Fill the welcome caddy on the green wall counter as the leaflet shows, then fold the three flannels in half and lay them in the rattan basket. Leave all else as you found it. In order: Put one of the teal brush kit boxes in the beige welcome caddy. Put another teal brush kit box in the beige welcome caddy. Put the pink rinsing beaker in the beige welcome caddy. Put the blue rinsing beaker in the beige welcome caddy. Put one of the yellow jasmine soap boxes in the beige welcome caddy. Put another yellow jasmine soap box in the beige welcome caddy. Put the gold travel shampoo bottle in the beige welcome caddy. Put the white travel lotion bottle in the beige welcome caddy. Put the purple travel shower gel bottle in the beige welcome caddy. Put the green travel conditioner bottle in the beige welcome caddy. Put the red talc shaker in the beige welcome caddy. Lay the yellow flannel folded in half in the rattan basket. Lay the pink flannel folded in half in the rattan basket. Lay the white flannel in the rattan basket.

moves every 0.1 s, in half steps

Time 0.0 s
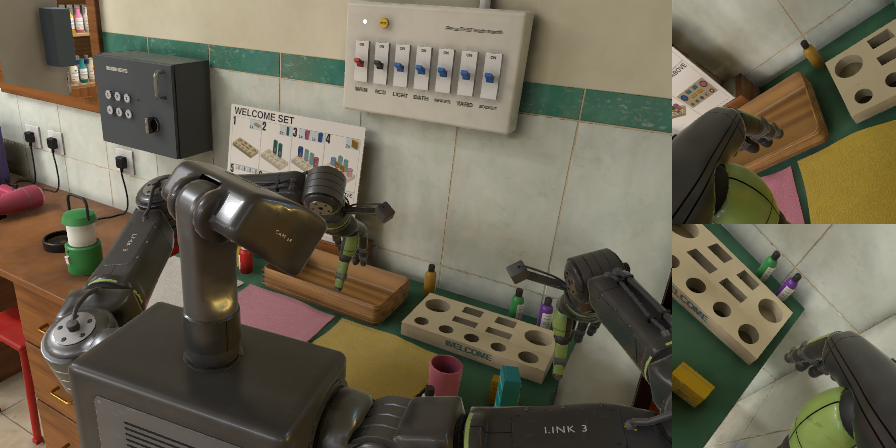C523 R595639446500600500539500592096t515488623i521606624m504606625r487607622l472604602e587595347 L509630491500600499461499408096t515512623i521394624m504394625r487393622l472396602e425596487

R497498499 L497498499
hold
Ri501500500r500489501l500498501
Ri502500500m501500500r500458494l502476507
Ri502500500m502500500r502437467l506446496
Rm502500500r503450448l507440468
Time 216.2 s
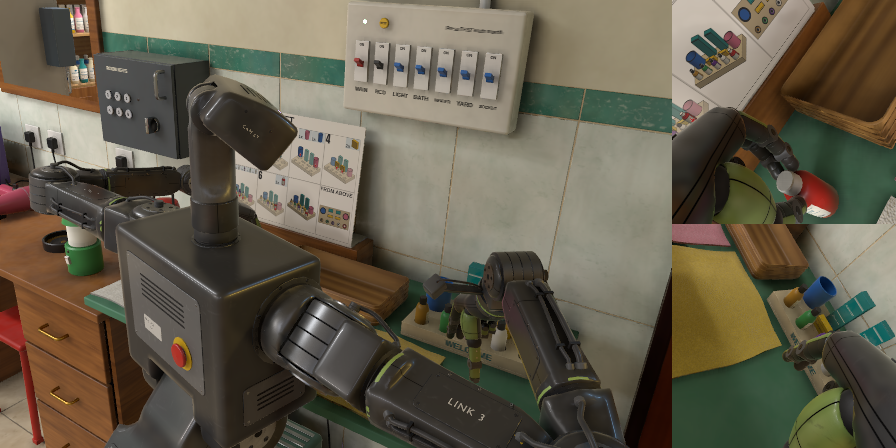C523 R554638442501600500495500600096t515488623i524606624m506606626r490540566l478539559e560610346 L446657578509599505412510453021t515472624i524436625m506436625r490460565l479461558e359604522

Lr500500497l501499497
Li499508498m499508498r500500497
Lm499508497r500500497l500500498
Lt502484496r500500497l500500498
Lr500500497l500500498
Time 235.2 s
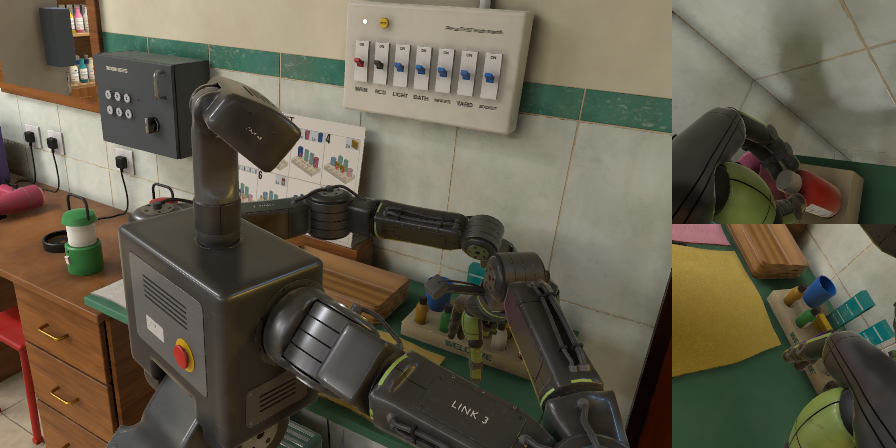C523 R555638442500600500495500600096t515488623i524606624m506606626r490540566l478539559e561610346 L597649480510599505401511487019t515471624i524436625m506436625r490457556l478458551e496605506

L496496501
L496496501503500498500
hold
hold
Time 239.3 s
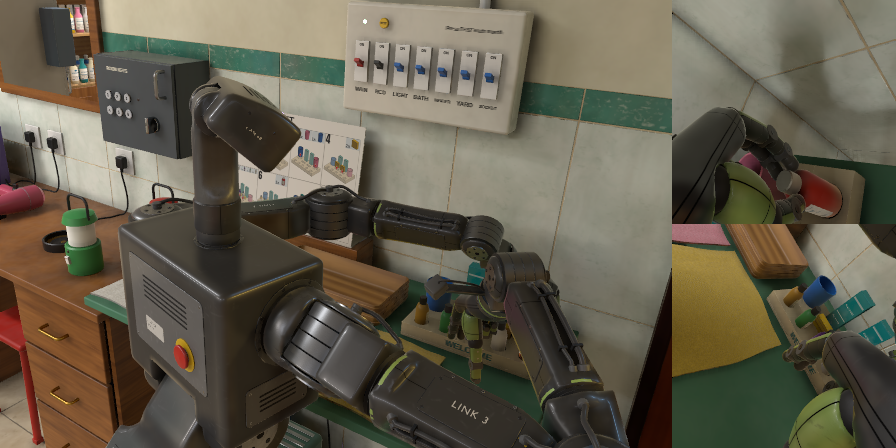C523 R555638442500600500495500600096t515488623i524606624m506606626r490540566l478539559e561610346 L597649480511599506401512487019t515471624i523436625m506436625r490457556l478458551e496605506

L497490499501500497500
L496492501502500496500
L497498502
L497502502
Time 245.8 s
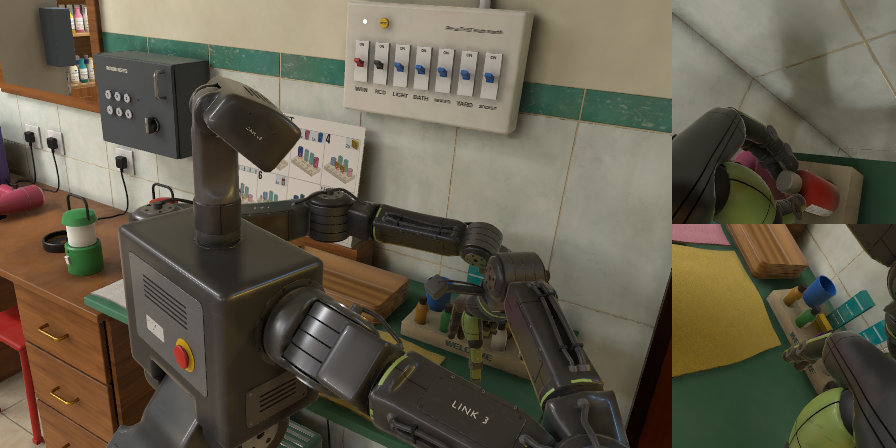C523 R555638442500600500495500600096t515488623i524606624m506606626r490540566l478539559e561610346 L597652480512599507402512488019t515471624i523436625m506437625r490457556l478458551e496606507

L497506499
L496506501
L496506501
L496506501
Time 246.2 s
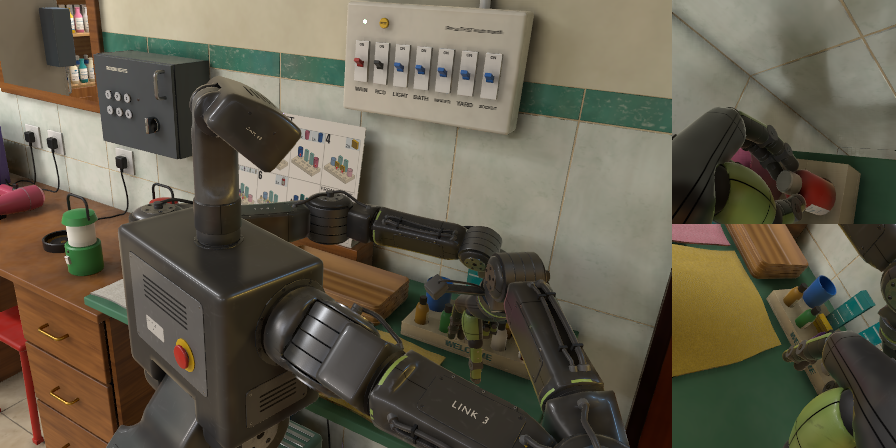C523 R555638442500600500495500600096t515488623i524606624m506606626r490540566l478539559e561610346 L597654480512599507402512488019t515471624i523436625m506437625r490457556l478458551e496608507

L497506499
L498506501
L497506499502500499500
L496506501
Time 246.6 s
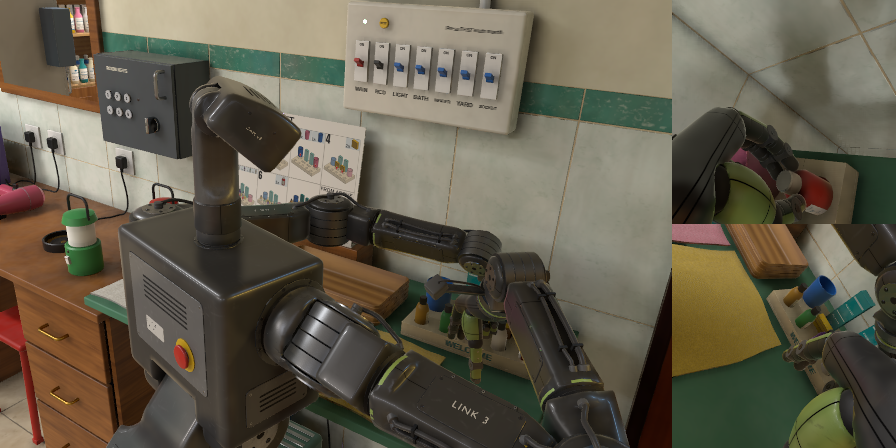C523 R555638442500600500495500600096t515488623i524606624m506606626r490540566l478539559e561610346 L597656480512599508402513488019t515471624i523436625m506436625r490457556l478458551e496609506

L496508501
L497496499
hold
L498498501
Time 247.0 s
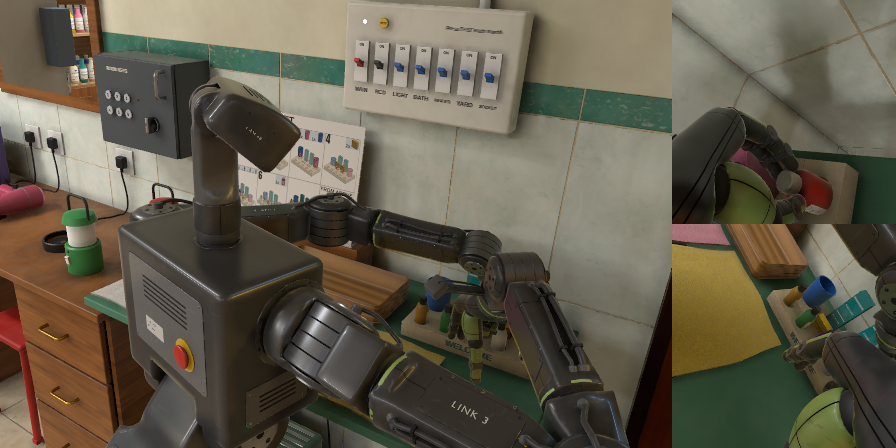C523 R555639442500600500495500600096t515488623i524606624m506606626r490540566l478539559e561610346 L597656480512599508402513488019t515471624i523436625m506436625r490457556l478458551e496609506

hold
hold
hold
Lm500508497
hold
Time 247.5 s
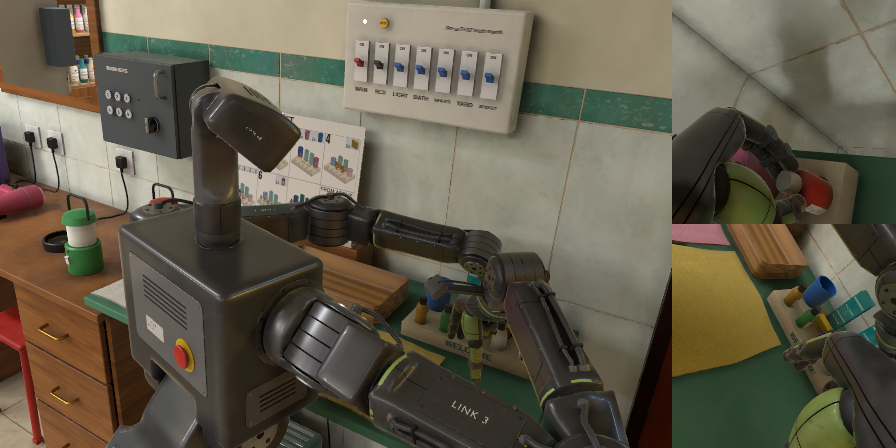C523 R555638442500600500495500600096t515488623i524606624m506606626r490540566l478539559e561610346 L597656480512599508402513488019t515471624i523436625m506436625r490457556l478458551e496609506

hold
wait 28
Lt502485496i499508498m500507498
L496498501t501494498i500504499m500503499
Lt500501500i500499500m500499500
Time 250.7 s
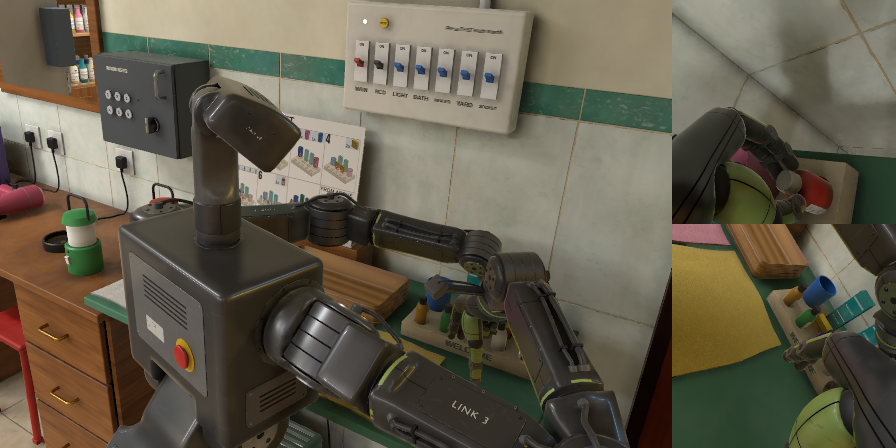C523 R555638442500600500495500600096t515488623i524606624m506606626r490540566l478539559e561610346 L597656480512599508402513488020t515471624i524436626m506436625r490457556l478458551e496609506

Lt500503500i500497500m500497500
Lt500505500i499495500m500495500
Lt500506500i500494500m500493500r500501504l501502502
Ll500501502
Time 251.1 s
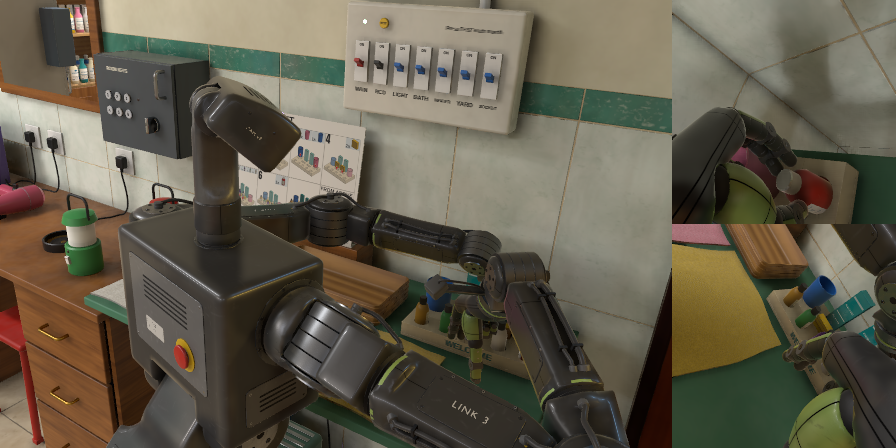C523 R555638442500600500495500600096t515488623i524606624m506606626r490540566l478539559e561610346 L597656480512599508402513488032t515477624i523430626m506430625r490458558l478459552e496609506

Lt500502500m500497500r500502507l500502506
L497496499r500500504l500500504
L497482499m501500500r500499503l500500502
L497464499t500503500i500497500m501497500r500500502l500500502
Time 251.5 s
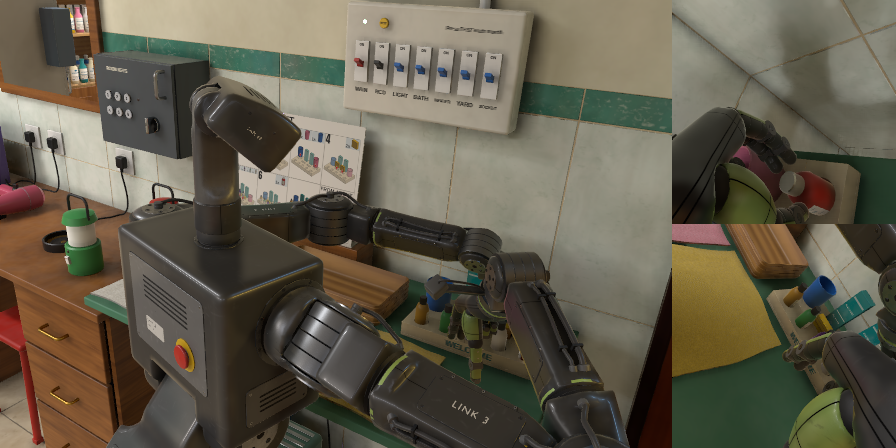C523 R555638442500600500495500600096t515488623i524606624m506606626r490540566l478539559e561610346 L597653480512599508402513488035t515478624i524428626m506428625r490458563l478460556e496608506

L493448500t500508500i500492500m500492500
L484438501m500493500
L470440505499496503500r500501501l501500501
L455452508497492507500
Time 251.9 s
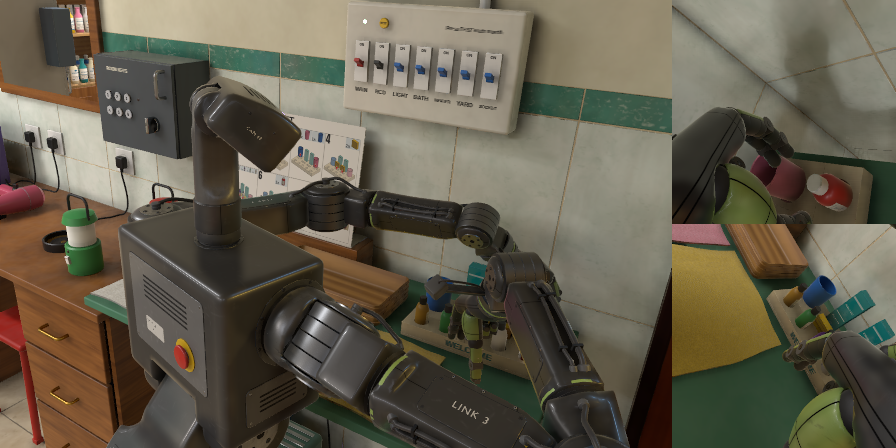C523 R555638442500600500495500600096t515488623i524606624m506606626r490540566l478539559e561610346 L592642481510599508402511485050t514486624i524421626m506421625r490459565l478460558e495602509

L441464513496490508500r500501501e479474538
L431472515496490508500l500501501e475472543
L426480515497488507500r500500501
L425486514496488505500e470478541
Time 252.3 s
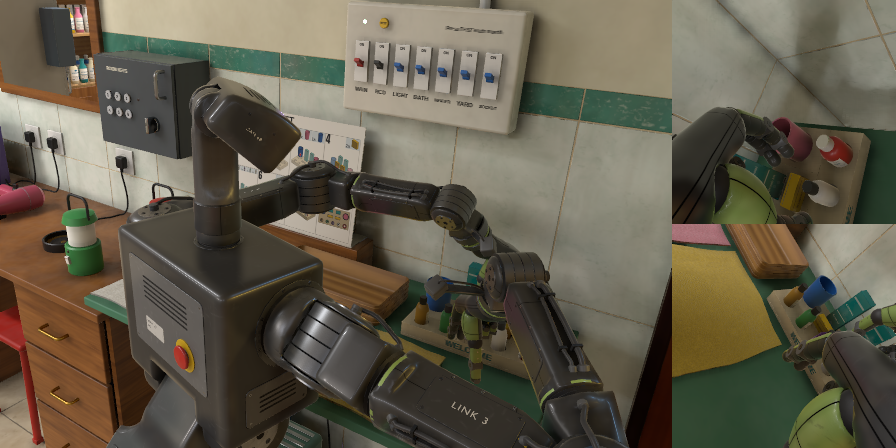C523 R555638442500600500495500600096t515488623i524606624m506606626r490540566l478539559e561611346 L578637484505600506403507477051t514486624i524421626m506421625r490460566l478461560e489597519

L424492512495486503500e467478541
L422500513496484501500
L422504513496482501500
L422506513496482501500
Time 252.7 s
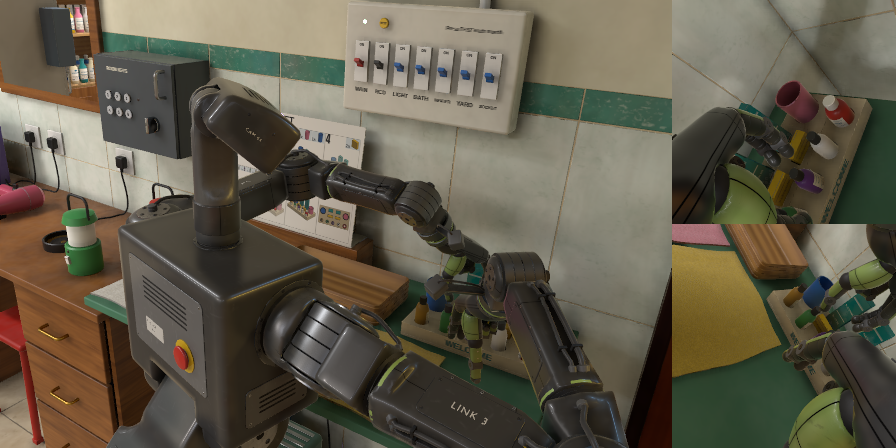C523 R555638442500600500495500600096t515488623i524606624m506606626r490540566l478539559e561611346 L562637487505600504406506465051t514486624i524421626m506421625r490460566l478461560e480594529

L423508510494482499500
L423508510496482498500
L421506511497482499500
L421506511496482501500e467498527
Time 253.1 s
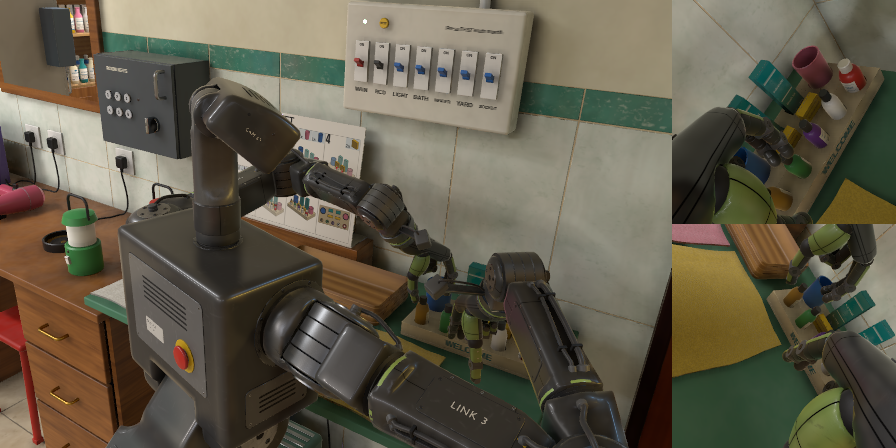C523 R555638442500600500495500600096t515488623i524606624m506606626r490540566l478539559e561611346 L545638489506600502412506453051t514486624i524421626m506421625r490460566l478461560e472595537

L436506509496486501500e473496520
L452504508497490499500
L472502504498494501500
L488500501
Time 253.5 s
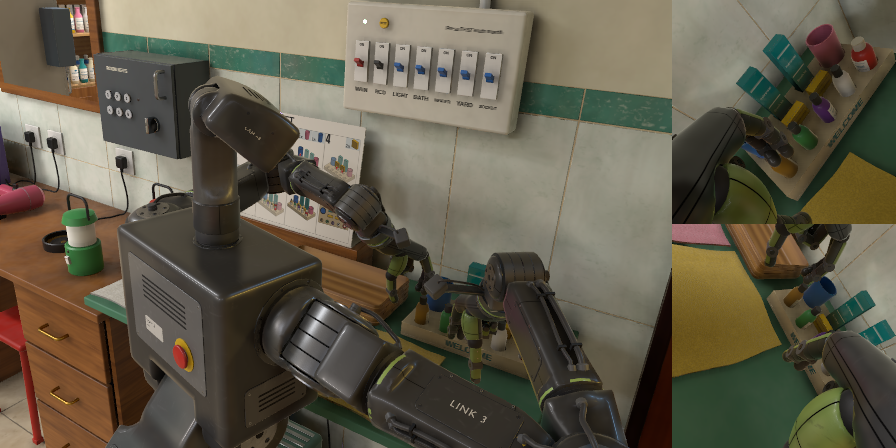C523 R555638442500600500495500600096t515488623i524606624m506606626r490540566l478539559e560610346 L537639490506600500415505447051t514486624i524421626m506421625r490460566l478461560e467595540

hold
hold
hold
hold
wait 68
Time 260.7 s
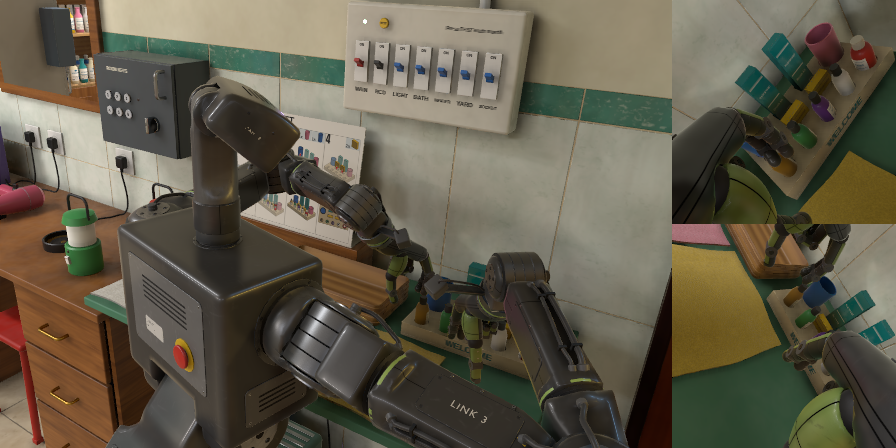C523 R555638442500600500495500600096t515488623i524606624m506606626r490540566l478539559e560610346 L537639490506600500415505447051t514486624i524421626m506421625r490460566l478461560e467595540

B496504504
B488513512
B478523522
B469531531
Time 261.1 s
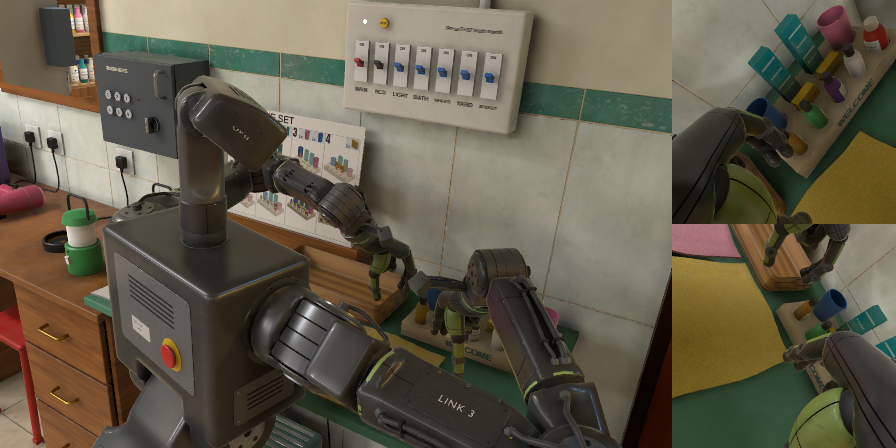C523 R546639447500600500490500600096t515488623i524606624m506606626r490540566l478539559e556610350 L525640494505600500418505443051t514486624i524421626m506421625r490460566l478461560e456594541

B463538538
B459542541
B458543541
B460541540
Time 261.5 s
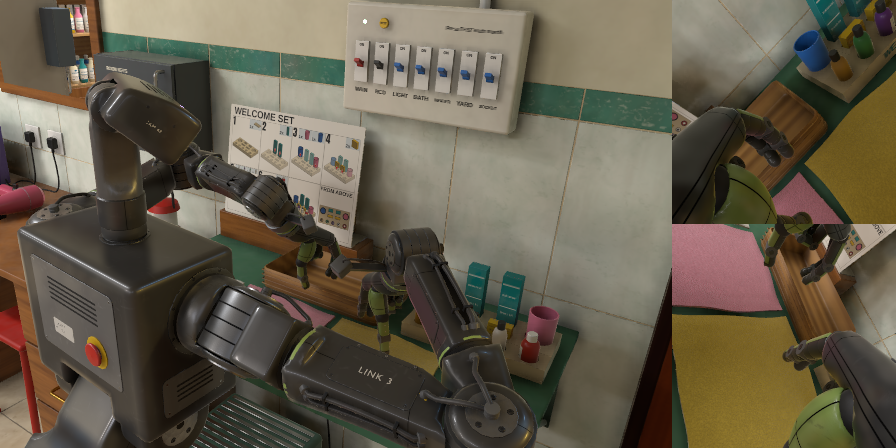C523 R515638459501600500478500598096t515488623i524606624m506606626r490540566l478539559e540610363 L489639503506600501426505433051t514486624i524421626m506421625r490460566l478461560e417594541

B465535536
B471529529
B480521520
B490511511
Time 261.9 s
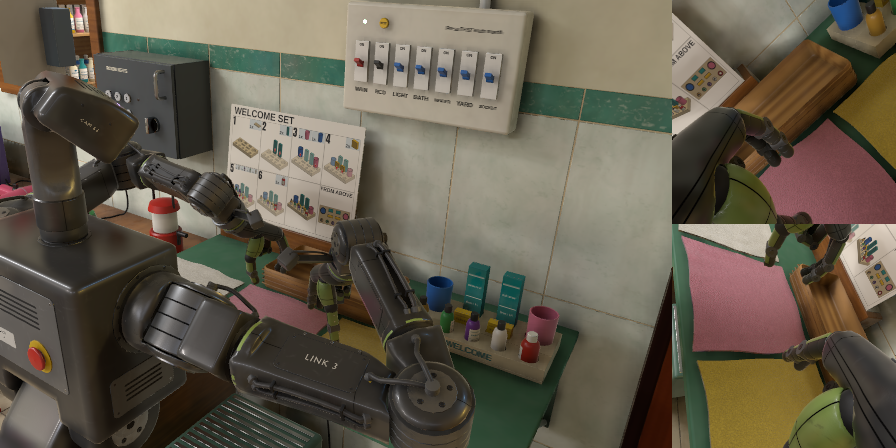C523 R496638464501600500470500595096t515488623i524606624m506606626r490540566l478539559e527610372 L466639506506600501431505428051t514486624i524421626m506421625r490460566l478461560e389595537

hold
hold
hold
hold
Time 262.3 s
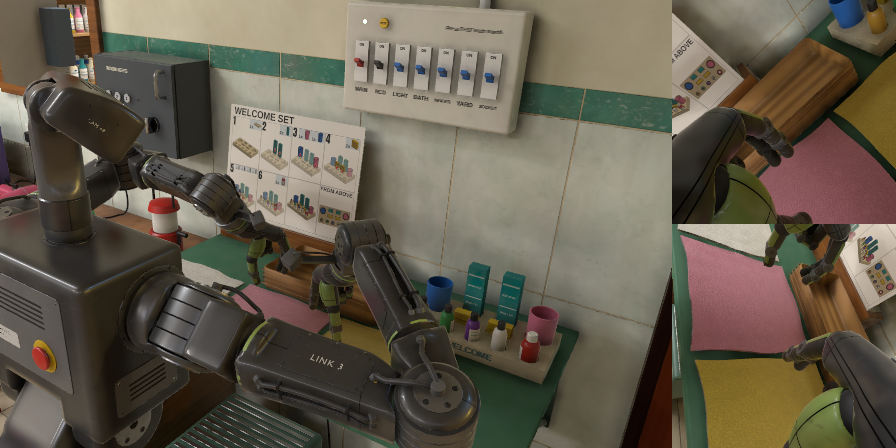C523 R498639464500600500470500595096t515488623i524606624m506606626r490540566l478539559e527610372 L468640506505600501431505427051t514486624i524421626m506421625r490460566l478461560e388595537

hold
hold
hold
hold
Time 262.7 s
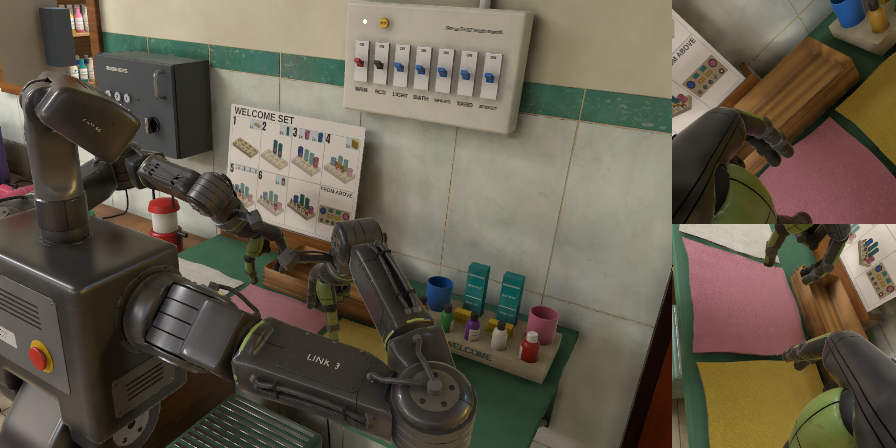C523 R497638464501600500470500595096t515488623i524606624m506606626r490540566l478539559e527610373 L467639506506600501431505427051t514486624i524421626m506421625r490460566l478461560e388595537

hold
hold
hold
hold
hold
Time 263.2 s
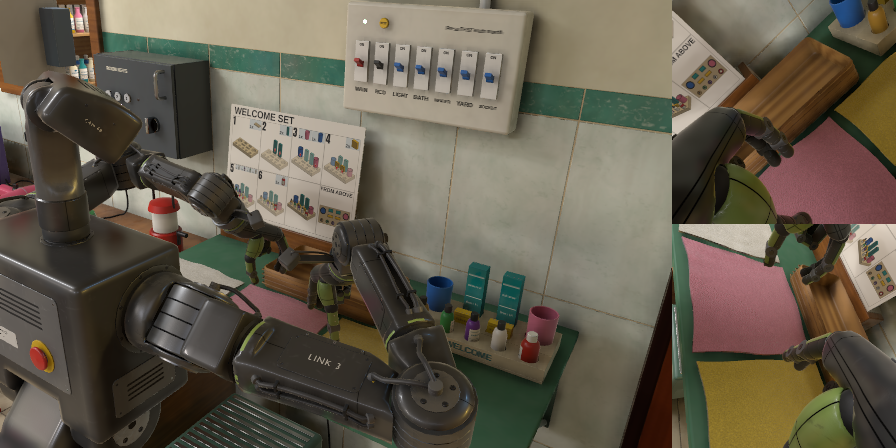C523 R497638464500600500470500595096t515488623i524606624m506606626r490540566l478539559e527610372 L467639506506600501431505427051t514486624i524421626m506421625r490460566l478461560e388595537

hold
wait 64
R510504501500506500500t500508502i500496501m500495500 L507504496
R524512501500512500500t500518502i500488501m500488500 L515512490
R538518499501518502500t500516501i500487501 L524520486
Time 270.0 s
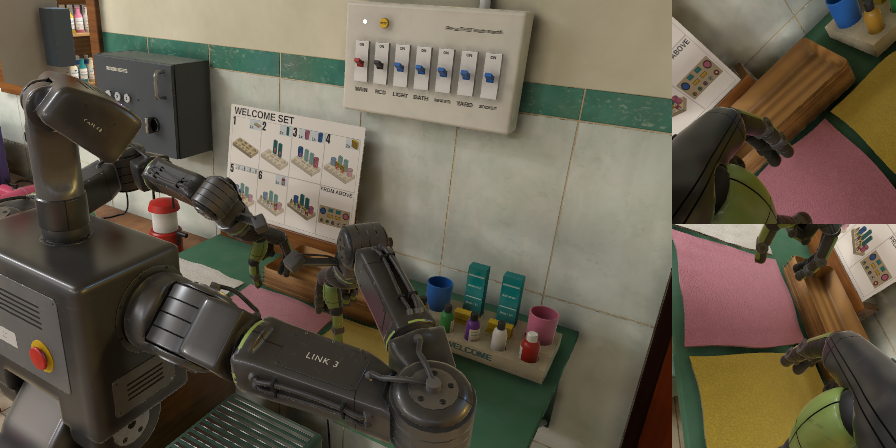C523 R501640465500600500476500597082t515500625i523596626m506598626r490540566l478539559e526609371 L470641505506600501431505427051t514486624i524421626m506421625r490460566l478461560e390595537

R549524499503522501500t500511500i500489500m500489500 L532526483
R552526499503524501500t500510500i500489500m500488500 L534528482497498499500
R553524501501524502500t500506500i500489500m500488500 L534528482
R552524502501524502500t500506500i500496500m500494500 L532528483
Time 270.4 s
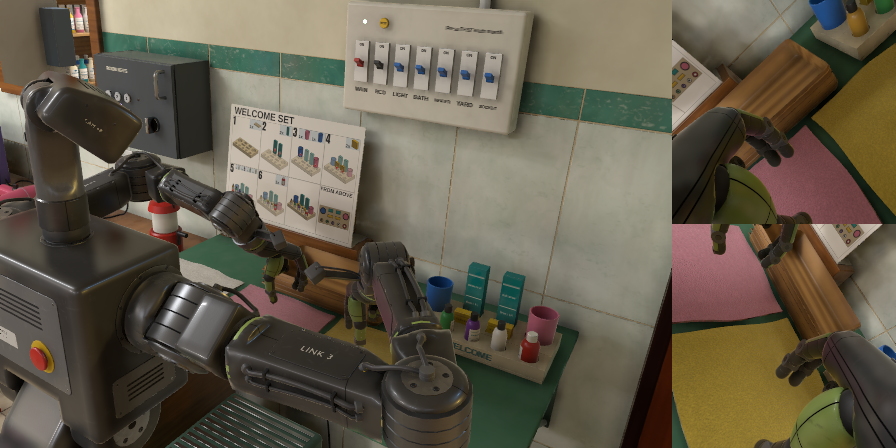C523 R513646465498600501494498600057t515511625i523583626m506584626r490540566l478539559e523603365 L478648501505600500432504427051t514486624i524421626m506421625r490460566l478461560e398599534

R550526500503524501500i500496500m500495500 L532526483499500498500
R552526499503524501500i500499500m500498500 L533526481
R550524500501524502500t500506499i500496499m500496499r500500498l500501498 L533526481e534514480
R550524500501524502500t500501500i500499500m500498500r499500500l501500500e499500498 L532528483e534508480
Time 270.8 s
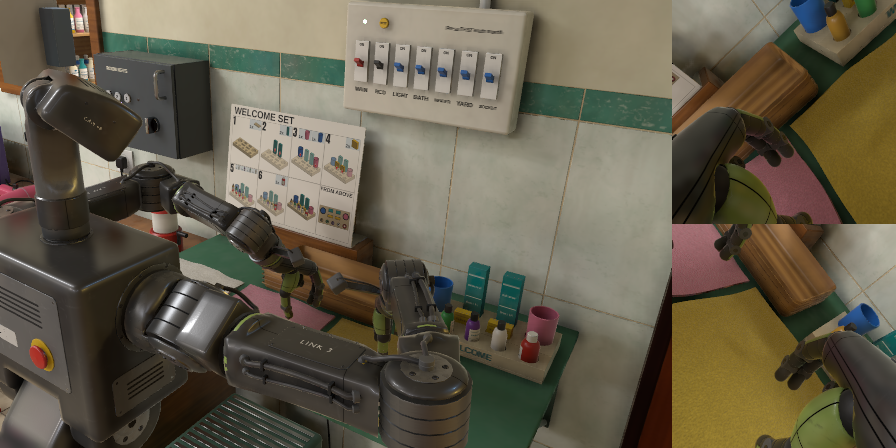C523 R525652465497600503512497599049t515516624i523580625m506580625r490540565l478539558e522600364 L486654497506600499432503427051t514486624i524421626m506421625r490460566l478461560e405603529

R550526500503524501500t500507499i500496499m500495499r500500499l501500499 L531530485499498498500e530518480
R546532501503524501500t500498500i501500500m501500500r500500501l500500501e500500500 L524532486e526538481
R540532502503522501500m500501500l500500501e503512505 L521532488e522546478
R531542503500520500500i500502500 L518540491e514546486
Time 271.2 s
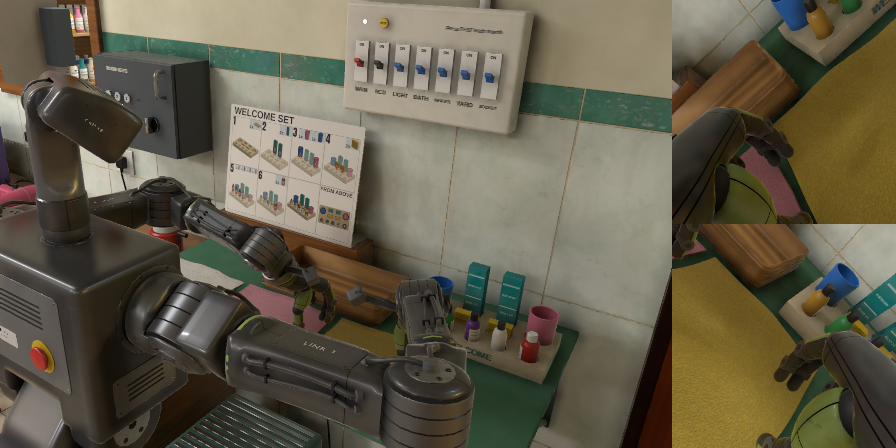C523 R535660465497600505529496596049t515515624i524579625m506579625r490540566l479539559e522602364 L492662494506600499433503426051t514486624i524421626m506421625r490460566l478461560e411610525

R523542506501518497500 L514540493500500500500e513546484
R512542504499514498500 L509536496e508540487
R508530502499510498500 L505524497e503534491
R503514501 L499512498e503520493
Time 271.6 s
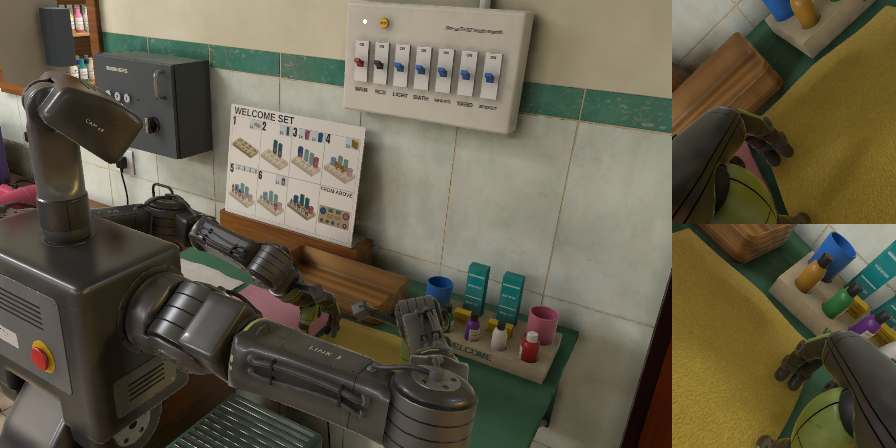C523 R539669466498600505538496592051t515514624i524580625m506579625r490540566l479539560e524606367 L495669494505600499433503426051t514486624i524421626m506421625r490460566l478461560e412619523

R497502499
L497498499
hold
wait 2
R496496501
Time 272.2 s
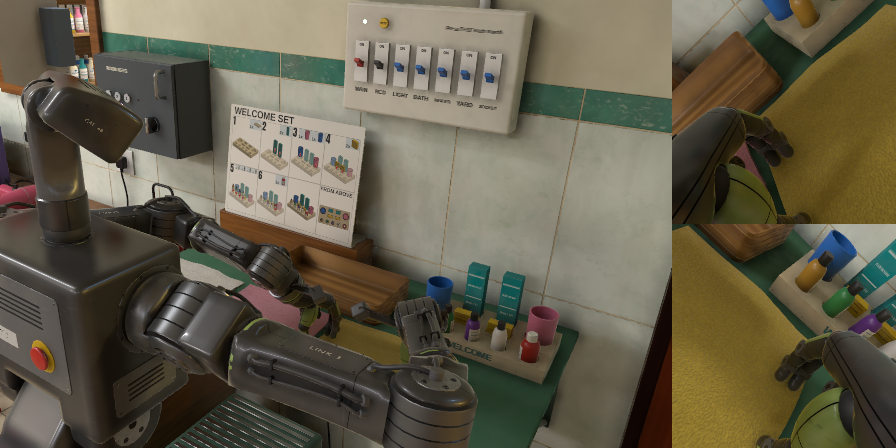C523 R539669466498600505538496593051t515514624i524580625m506579625r490540566l479539560e524606367 L495669494506600499433503426051t514486624i524421626m506421625r490460566l478461560e412619523

R493496500
hold
R497496499
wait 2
R497502499 L497502499
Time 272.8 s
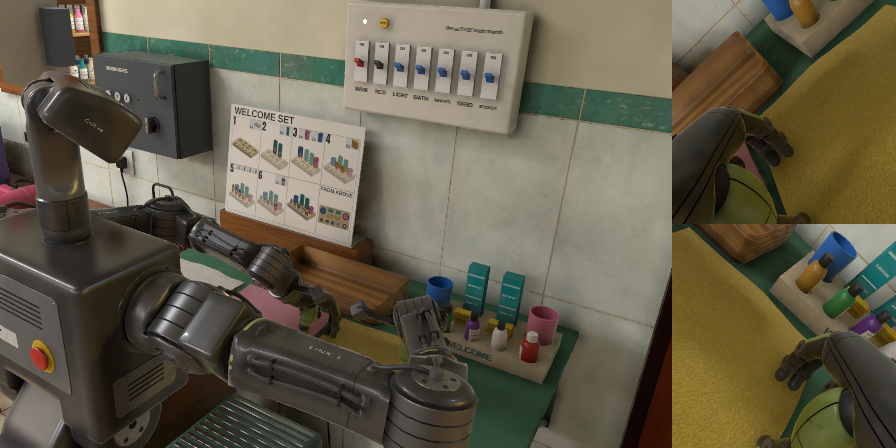C523 R538669466498600505538496593051t515514624i524580625m506579625r490540566l479539560e524606367 L494669494506600499433503426051t514486624i524421626m506421625r490460566l478461560e412619523

R497508499 L497508499
R496512501 L497512499
R496512501 L499512498
R498508501 L499510498
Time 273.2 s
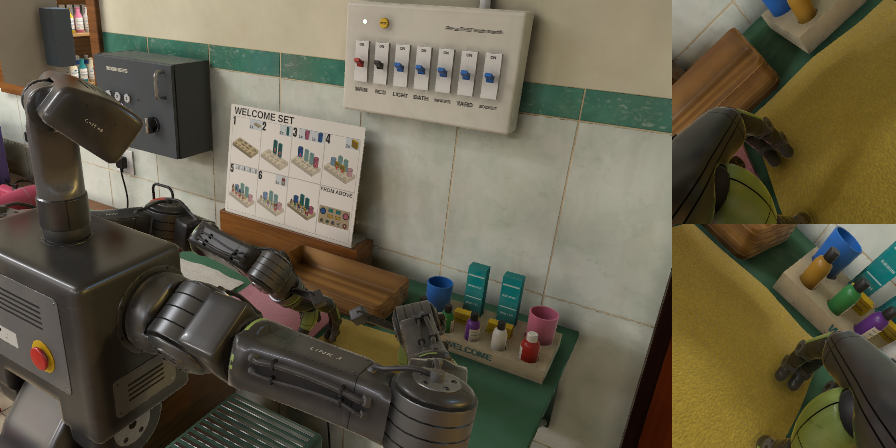C523 R538671466498600505538496593051t515514624i524580625m506579625r490540566l479539560e524607367 L495672494506600499433503426051t514486624i524421626m506421625r490460566l478461560e412621522

R498506501 L497508499t501500500
R497506499
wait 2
L497504499t502500501
Rm501500500
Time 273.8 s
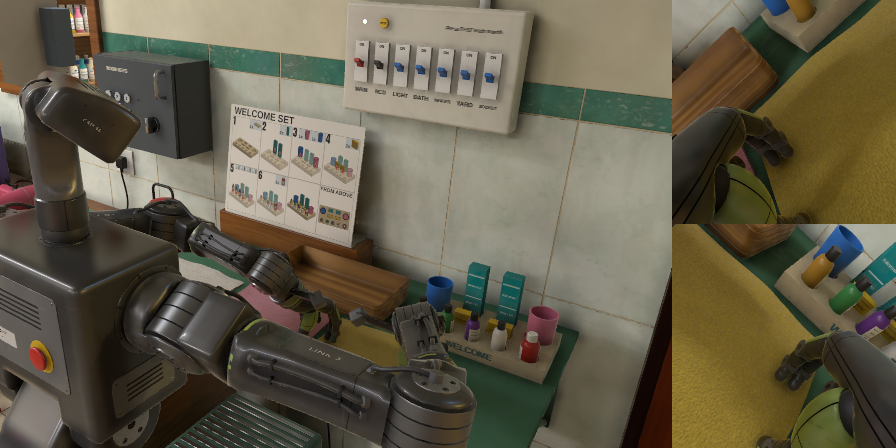C523 R538672466498600505538496593051t515514624i524580625m506579625r490540566l479539560e524608367 L495672494506600499433503426051t514486624i524420626m506420625r490460566l478461560e412621522

Rt500500501
hold
Lt502500500
hold
L498506501500500500500
R498504501498500501500t501499500 L498506501498500501500
Rt501504500i500498501m499498500 Lt501495500i500502500m500502500
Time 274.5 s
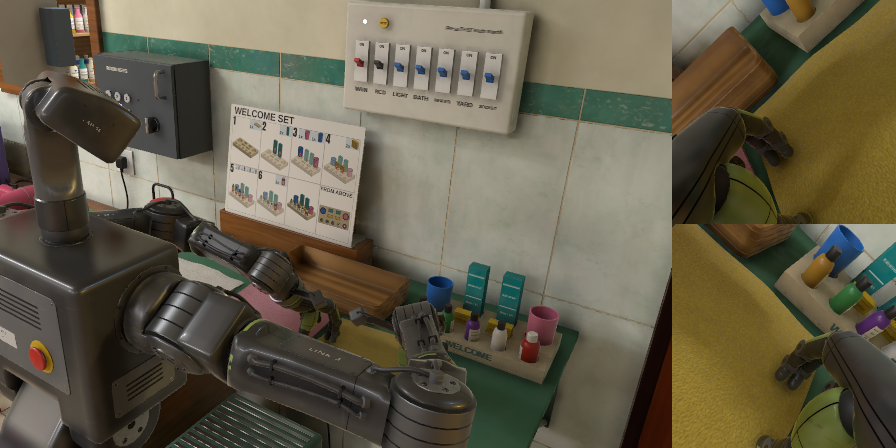C523 R538672466498600504538497593051t515514625i524580625m507579625r490540566l479539560e524608368 L495672494505600498433502426051t514486624i524420626m506420625r490460566l478461560e412621522

Rt501512498i500494500m499494499r500501498l500500498 L497504499498500501500t501488499i500506499m500506499r500500497l501499498
R497504499500500500500t502521496i499490499m499491498r500500497l501500497 L497504499t502480497i499510499m500509498
Rt502522496i499491499m500491498r500500497 Lt502480497i499509499m500510498r500500497l501499497
Rt502519496i499492499m500491498r500500497l501501497 Lt502483496i499508499m500509498r500500497
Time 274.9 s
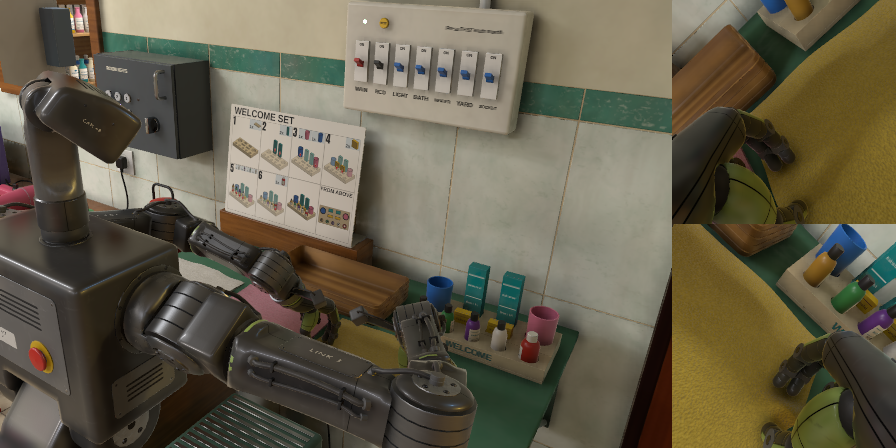C523 R538672466497600503538498593028t516529622i523572625m506572623r490540563l479539557e524609368 L495672493505600497432501426029t515472623i523429625m506428624r490460563l479460557e412621522

Rt500507499m500494500r500500497 Lt501493499m500505500r500500497l500500498
R499502498t499499501i500496500m500497501r500500497l500500498 L497504499t500500501i500504500r500500497l500500498
Rt499495502i500498500r500500497l500500498 Lt499504502i500502500m500501501r500500497l500500498
R497504495t499495502l500500498 L494504499t499504501l500499498
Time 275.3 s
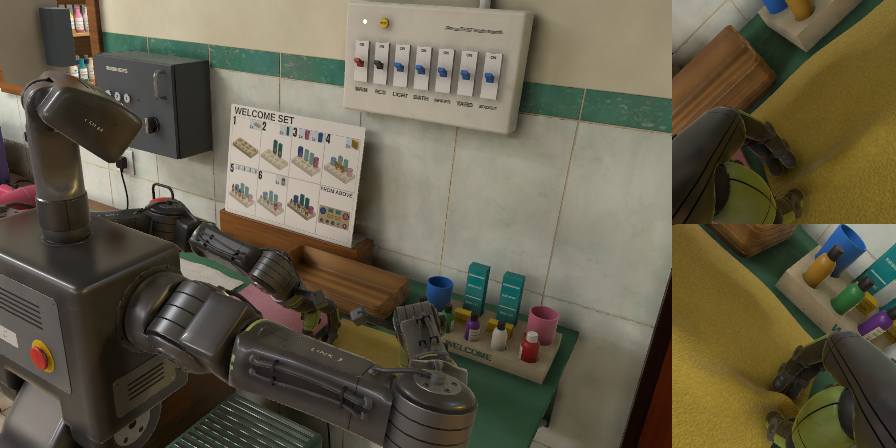C523 R538672467497600504538497593019t516535622i523568625m506567624r490540560l479540554e524609368 L495672494505600497433501426020t516467622i523432625m506432624r490460560l479460555e412621522

Rt499495502r500501499l500501499 Lt499505501r500499499
Rt499495502m500500501r499502500l500501500 Li501501500m500500501
Rt499494502r499501502l500500502 Lt499505502r500499502l500501502
Ri501500501r500500502 Lt499506502i500500501m500499501r500500502l500500502
Rt499491502i501502501m500503501 Lt499508502i500498501m500497501l501501502
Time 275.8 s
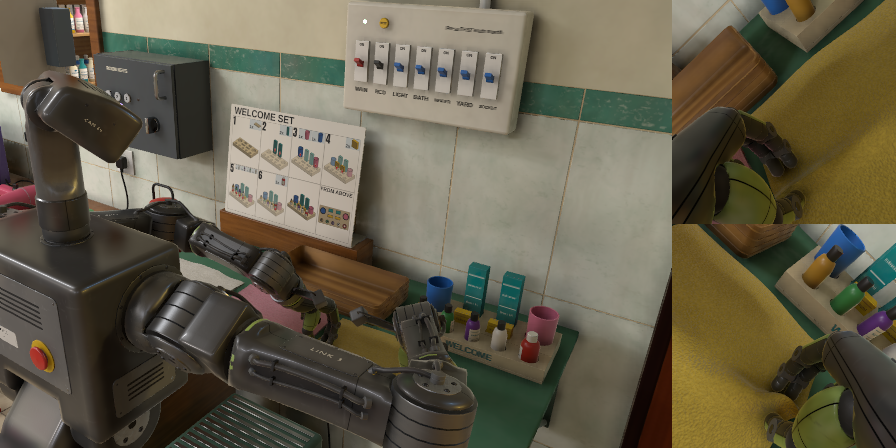C523 R538672467498600504538497593020t516533623i523568625m506567625r490541560l478540555e524609368 L495672494505600497433502426021t516468623i523432625m507432624r490459561l478460555e412621522

Rt499488502i501504501m500506501r500501503l500500502 L496506498t499511501i500495500m500495501r500500502l501501504
Rt499487502i500505500m500506501r500500504 Lt499512501i500494500m500494501l500501504
R498506497t499486501i500505500m500507501r500500503 Lt499512501i500494500m500494501r500500502
Rt499485501i500505500r500500502l500500502 Lt499512502i501495501m500493502r500500502
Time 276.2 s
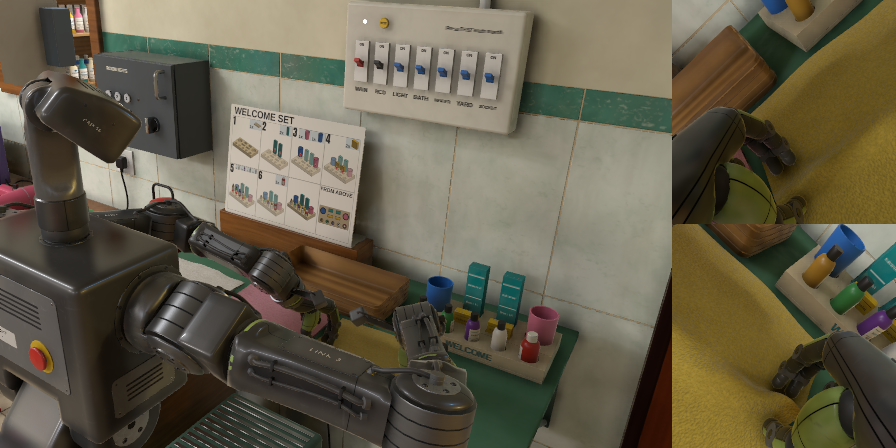C523 R538672467498600504538497593029t516528623i523572625m506571625r490541564l478540557e524609368 L495672494505600497433502426029t516473623i523428625m506430624r490459563l478461559e412621522

Rt499485501m500506501r500500502 Lt499513502i501495501m500493502
Rt499485501i500503500 L496504501t499513502m500493502r500500502
R498504497t499493502i500501500m500503501r500499501l501499502 Lt499511501i500499500m500496501
Rt500503501i500497500m500498500r500499500l501499501 Lt499510501m500497501
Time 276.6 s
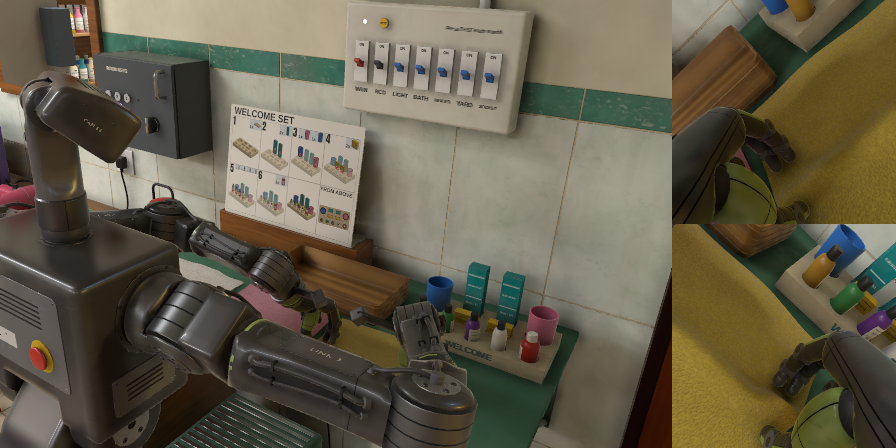C523 R538672467497600504538497593035t515523624i523574625m506572625r490541566l479539559e524609368 L495672494505600497433501426035t516477624i524426626m506427625r490459565l478461559e412621522

Rt501512498i500493499m500494499r500500497l501500498 Lt499500500i500502499m500500501r500501501
Rt501519495i499489498m500490497 Lt500493499i499505499m500503499r500500499l501500499
Rt501516496i499492498m500492498r500500497 Lt501487498i499507499m500506499r500500497l501500497
R498502501t500507499i500497500m500497500r500500497l500500498 Lt501486497i499507499m500507498
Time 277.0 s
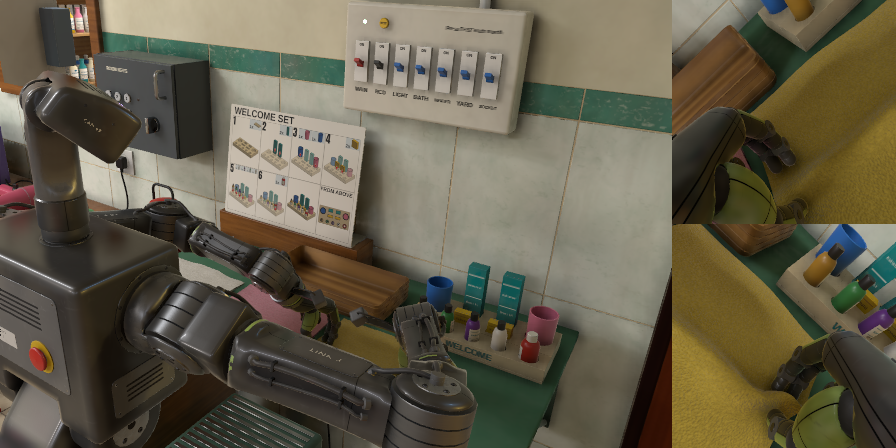C523 R538672466497600504538497593013t516538621i523566624m506565623r490541563l479540557e524609368 L495672493505600497432501426027t516473623i523431625m506430625r490459563l479461557e412621522

Rt500498501l500500498 Lt502479494i499509498m500510497r500500497l501500497
R499502498t499496502r500500497l500500498 Lt501483495i499509498m499510497r499500497l500500498
R499504498t499495502m500501501r500500497l500501498 Lt500494499i500505500m500506499l500500498
Rt499495502i500501501r500501498 L496504498t499504502i500502500r500500497l500500498
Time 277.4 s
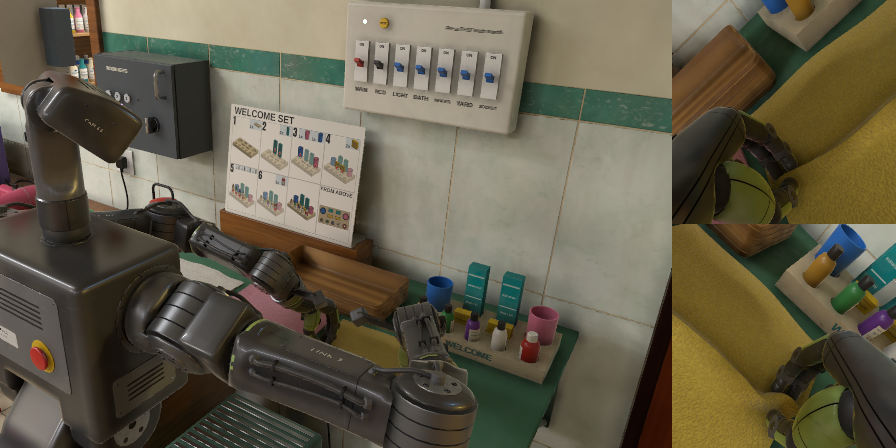C523 R538672467497600504538497593013t516537622i523564624m506563623r490541559l479540554e524609368 L495673494505600497433502426005t517457620i523436624m506437623r490460560l479461555e412621522

R498504497t499494502m500502502r500501500 Lt499507503i500501500m500500501l500499498
Rr500500502l500499501 Lt499507503i500500501r500499497l500499498
Rr500500503l500499502 Lt499507503m500499502r500499499
Rm500501501l500499503 L496506498t499506502r500499500l500499500
